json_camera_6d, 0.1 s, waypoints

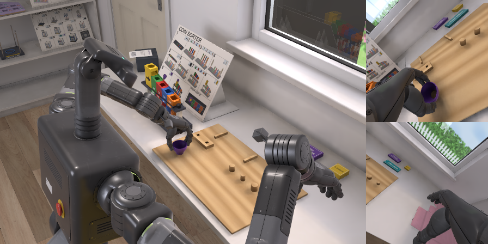R 290 181 1004, 3 84 55, 85 -31 43, 96, tips 15 -12 123, 21 106 124, 4 106 125, -13 107 122, -28 104 102. L -14 82 1586, 3 83 55, -85 31 -42, 48, tips 16 -15 124, 24 -78 126, 6 -77 125, -10 -40 64, -21 -40 57. Base. Camera 985, -3 -83 -55
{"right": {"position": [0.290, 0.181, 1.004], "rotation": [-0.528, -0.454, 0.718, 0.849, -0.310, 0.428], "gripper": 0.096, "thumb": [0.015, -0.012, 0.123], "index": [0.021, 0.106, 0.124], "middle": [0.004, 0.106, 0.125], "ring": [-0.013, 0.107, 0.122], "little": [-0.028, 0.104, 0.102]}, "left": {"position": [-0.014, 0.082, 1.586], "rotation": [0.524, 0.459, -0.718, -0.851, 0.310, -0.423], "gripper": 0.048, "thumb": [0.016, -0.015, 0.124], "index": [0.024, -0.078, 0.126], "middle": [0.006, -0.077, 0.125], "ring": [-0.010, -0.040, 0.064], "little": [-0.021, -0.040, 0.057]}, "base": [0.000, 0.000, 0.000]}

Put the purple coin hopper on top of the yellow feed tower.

{"right": {"position": [0.290, 0.181, 1.004], "rotation": [-0.528, -0.454, 0.718, 0.849, -0.311, 0.428], "gripper": 0.096, "thumb": [0.015, -0.012, 0.123], "index": [0.021, 0.106, 0.124], "middle": [0.004, 0.106, 0.125], "ring": [-0.013, 0.107, 0.122], "little": [-0.028, 0.104, 0.102]}, "left": {"position": [-0.014, 0.074, 1.581], "rotation": [0.521, 0.471, -0.712, -0.853, 0.314, -0.416], "gripper": 0.033, "thumb": [0.018, -0.047, 0.116], "index": [0.022, -0.060, 0.122], "middle": [0.006, -0.060, 0.120], "ring": [-0.010, -0.040, 0.061], "little": [-0.021, -0.040, 0.055]}, "base": [0.000, 0.000, 0.000]}
